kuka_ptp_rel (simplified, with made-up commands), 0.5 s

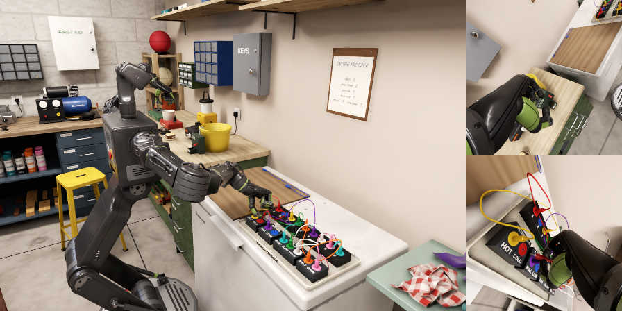R joints 97 88 -117 131 25 -74 48, 388 -451 85, 1 -58 -82, 100 0 1, 1, tips 18 35 106, 19 56 108, 7 45 63, -10 43 56, -22 41 51. L joints 113 93 -61 112 114 -101 0, 295 397 373, 0 2 -100, -87 49 1, 11, tips 18 -28 106, 17 -66 108, 6 -43 74, -10 -40 66, -21 -39 59. Torso joints 429. Base. Camera -203 -1239 686, 47 82 -34, 87 -50 0

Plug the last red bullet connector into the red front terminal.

R: PTP_REL {A1 -2.10, A2 -3.45, A3 -0.86, A4 0.14, A5 -1.96, A6 -1.66, A7 4.42}
R: GRIP(0.0)
L: GRIP(11.6)
